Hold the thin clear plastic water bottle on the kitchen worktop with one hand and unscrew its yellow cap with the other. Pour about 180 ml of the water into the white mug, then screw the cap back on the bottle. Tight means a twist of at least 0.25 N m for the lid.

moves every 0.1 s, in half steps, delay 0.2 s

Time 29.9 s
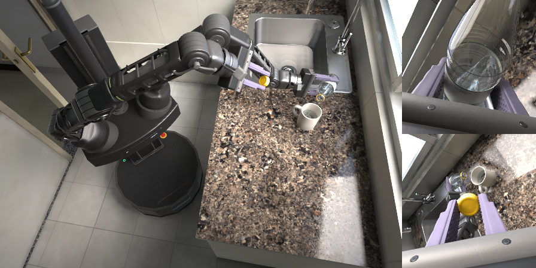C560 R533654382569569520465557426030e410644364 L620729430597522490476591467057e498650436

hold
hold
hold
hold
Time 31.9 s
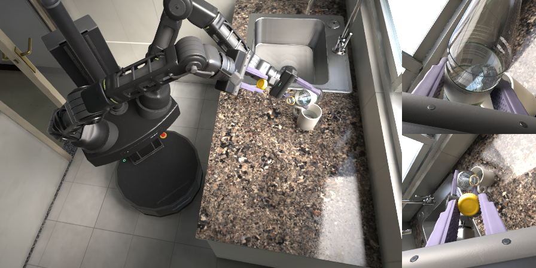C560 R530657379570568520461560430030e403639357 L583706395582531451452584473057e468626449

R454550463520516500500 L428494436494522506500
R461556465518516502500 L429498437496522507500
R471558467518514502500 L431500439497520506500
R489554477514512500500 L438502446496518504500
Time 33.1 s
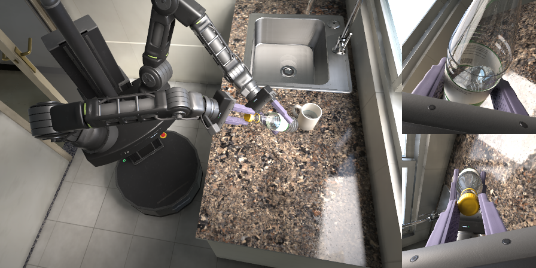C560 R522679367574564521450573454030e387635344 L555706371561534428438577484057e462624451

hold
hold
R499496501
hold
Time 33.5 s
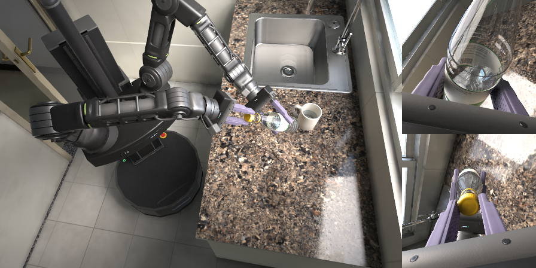C560 R522679367574564521450573454030e387635344 L555706371561534428438577484057e462624451

R497498500
hold
hold
R501504504
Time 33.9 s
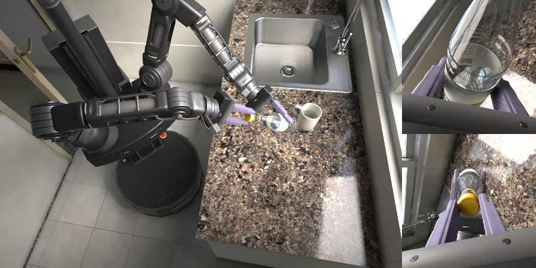C560 R523679367574564521450573454030e387635344 L555706371561534428438577484057e462624451

R507510507
R511512509
R513514507
R510510504
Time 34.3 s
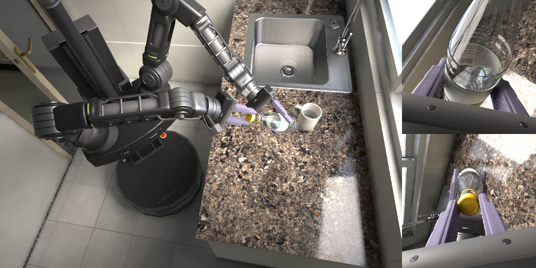C560 R525681368574564521450573454030e390636345 L555706371561534428438577484057e462624451

R504506504
hold
R497498500
hold
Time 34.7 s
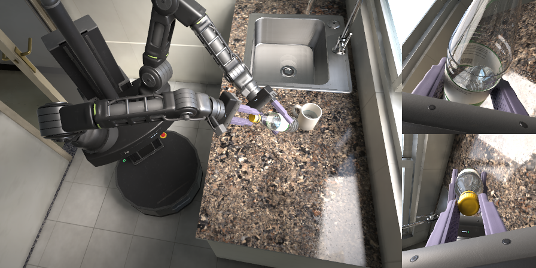C560 R526683369574564521450573454030e391637345 L555706370561534428438577484057e462624451

hold
R500500503
R501502501503502500500
R500500500517516503500
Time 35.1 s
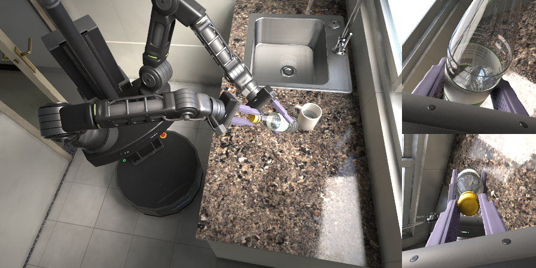C560 R527683369574564521450573454030e392637345 L555706371561534428438577484057e462624451

R497498500537532509500
R497498500555548514500
R497498500570562519500
R497498500576568522500
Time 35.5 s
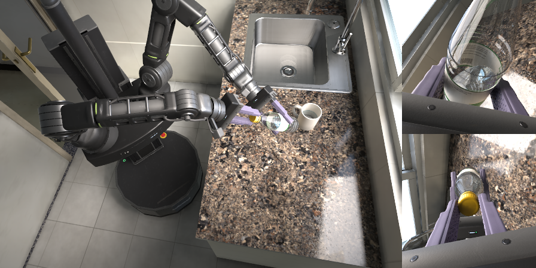C560 R527684369574564521438577487030e392636347 L555706370561534428439577484057e462624451

R497498500577568520500
R497498500577568520500
R497498500579568522500
R497498500579568522500
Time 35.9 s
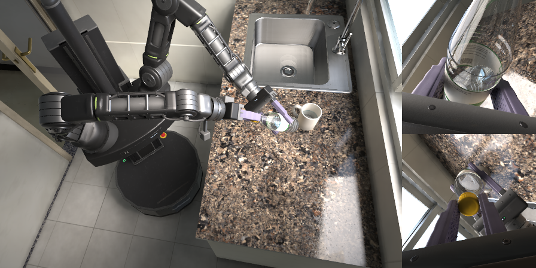C560 R527684369574564520440551561030e392634352 L555706370561533428439577484057e462624450

R497498500577568520500
R497498500577568520500
R497498500579568522500
R497498500579568522500
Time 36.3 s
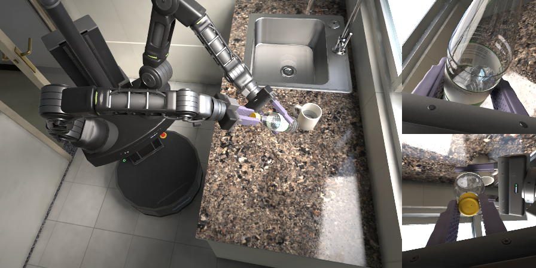C560 R527684369575564520479493598030e392632357 L555706370561533428439577484057e462624450

R497498500579568522500
R497498500579568522500
R497500500577568520500
R497500500577566520500
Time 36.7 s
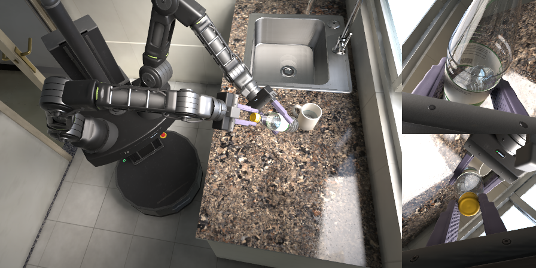C560 R527684369574564520533439572030e393631362 L555706370561534428438577484057e462624451

R497498500579568522500
R497498500579568522500
R496498501577568520500
R496500501577568520500
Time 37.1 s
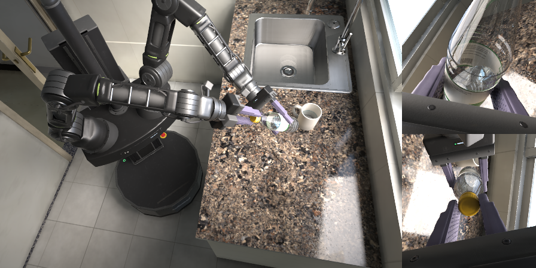C560 R528684369574564520565424502030e393630366 L555706370561534428438577484057e462624451

R497498500577566520500
R497498500572562520500
R497498500563554517500
R497498500552546514500
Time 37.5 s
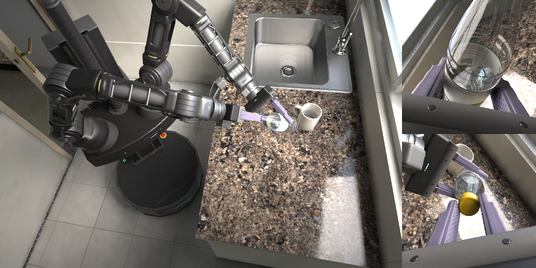C560 R528684369574564520558454432030e394630371 L555706370561534428439577484057e462624451

R496498501544538511500 L497496500500500500497
R496498501537532509500
R497498500530524508500
R499496501517514503500
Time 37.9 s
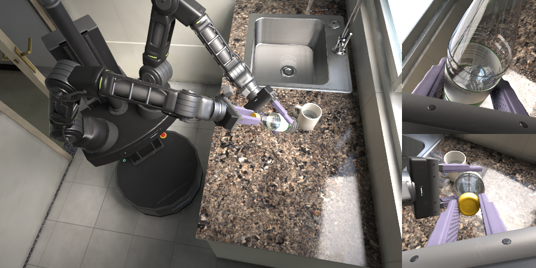C560 R527684369574564520537486408030e395630374 L555707370560535428438577486057e461624451

R497498500510508502500
R496498501
hold
hold
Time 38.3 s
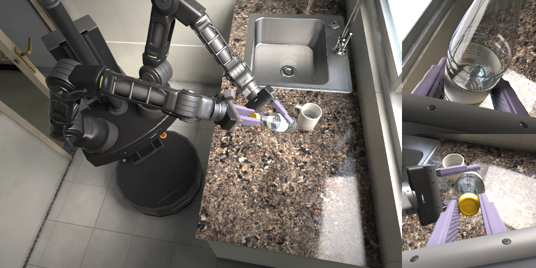C560 R528684369574564520532493406030e395630374 L555707370560535428438577486058e461624451

hold
R497498500500500500518
hold
hold
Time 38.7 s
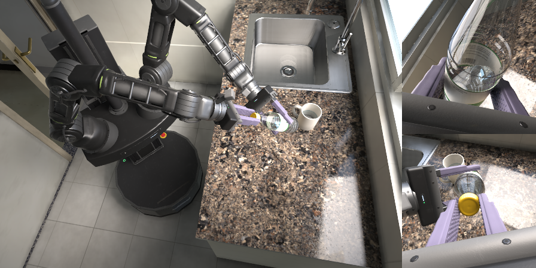C560 R528684369574564520533492406030e395630374 L555707370560535428438577485057e461624451

R497498500503502500500
hold
hold
R490492498500500500513
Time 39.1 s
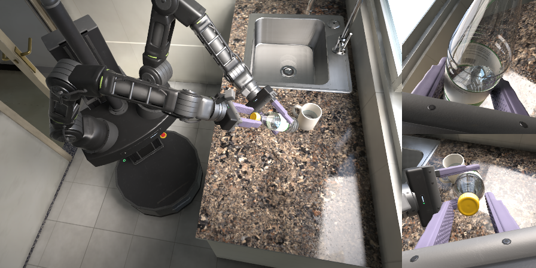C560 R528684369574564520532493405048e395630374 L555706370561534428438577484058e462624451

R478482494
R466468485500500500522e474486502 L496496498499498501500
R462458478 L496498493497498503500
R463456472500500500526 L498502480496496507500
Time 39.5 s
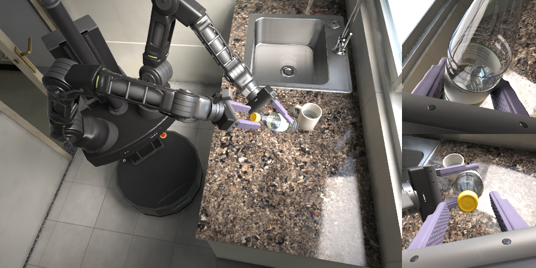C560 R524680367574564520532493405070e391628374 L555706370561534428438576483058e462624451

R467456462 L499508467491492514500
R476458460500500500519 L498512458488488520500
R483466464 L500512450487486521500
R488476473500500500505 L500512448485486522500
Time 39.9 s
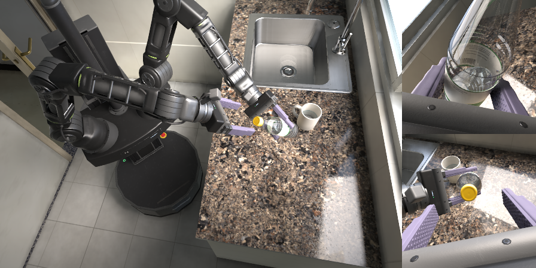C560 R517671359575564520531493405105e386625372 L556709363561536430431568475058e465625448

R492482483 L499514446485486525500
R495490491 L499516446485484525500
L497514445487484524500
R497498500 L499514446487486524500
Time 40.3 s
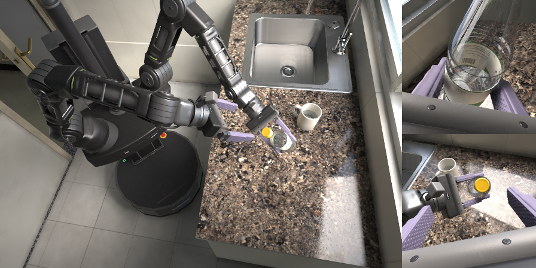C560 R516667355574564520532494405110e385625370 L556713351562540433424551460057e471627442

L499516446484486524500
L499518446484486524500
L499520446487486524500
L499522446487486524500
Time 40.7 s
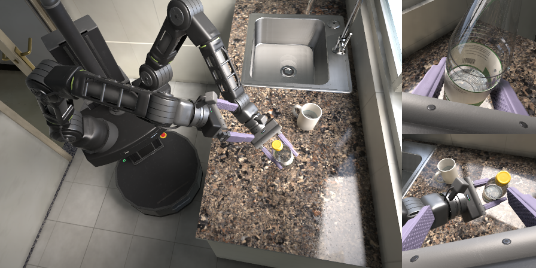C560 R516667355574564520531493405110e385625370 L557717339561545435421530447057e476630434

L499526446487486524500
L498528452487486521500e518522452
L498532458488488520500e517522454
L498532466490492515500
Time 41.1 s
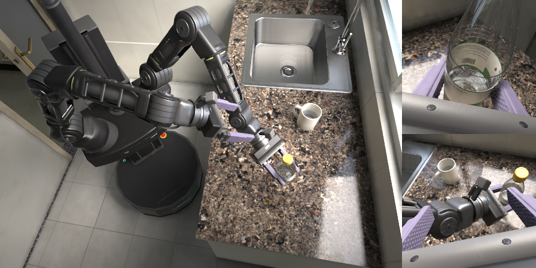C560 R516668355574564520531493405110e385626370 L557724327560549437424510436057e481635424

L499532479493494510500
L497526489496496504500
L496516496
L496506501
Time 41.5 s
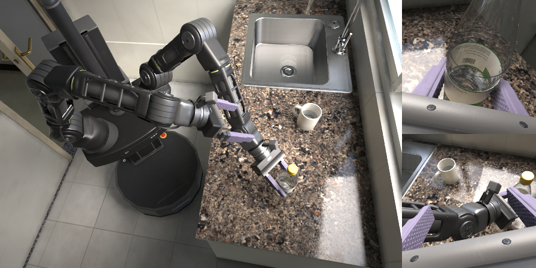C560 R516667355574564520531493405110e385625370 L557731321558551437427499432057e485639418

L496500501
hold
hold
L499496501
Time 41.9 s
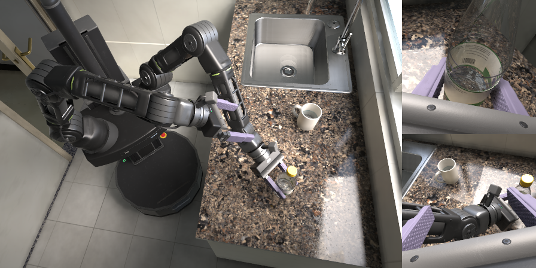C560 R516667355574564520531493405110e385625370 L557733321558551437427499432057e485640417

hold
hold
L499496501
hold
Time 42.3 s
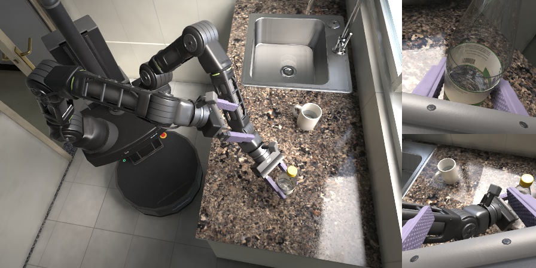C560 R516667355574564520531493405110e385625370 L557732321558551437427500432057e486640417

hold
hold
L497496500500500500532
hold
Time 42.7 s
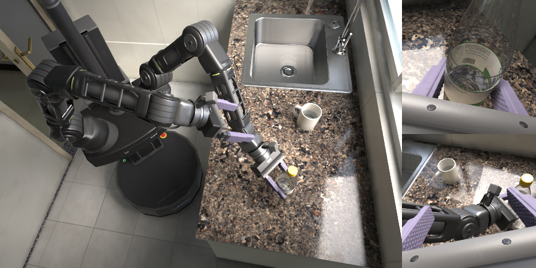C560 R516667355574564520532493405110e385625370 L557732321558551437427500432057e486640418

hold
hold
hold
hold
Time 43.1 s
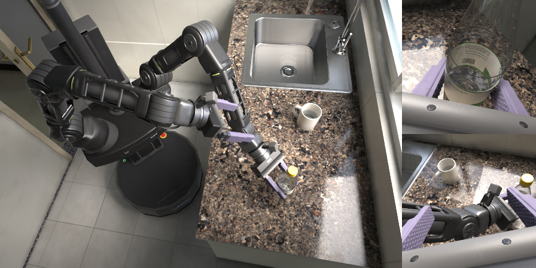C560 R516667355574564520531493405110e385625370 L557732321558551437427499432067e485640418

L497500503
hold
L491496505500500500520
L486492514
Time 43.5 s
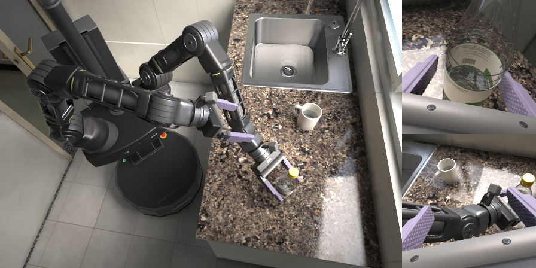C560 R516667355574564520531493405110e385625370 L557732321558551437427499432089e486640418

L472486529
L458480546
L450472558
L449468562500502500500
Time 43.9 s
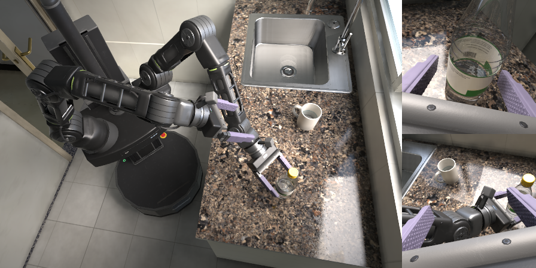C560 R516667355574564520532494405110e385625370 L552730328558551437427499432097e482636423

L455468560
L463470551500502500500
L472476537
L482484525501502501500
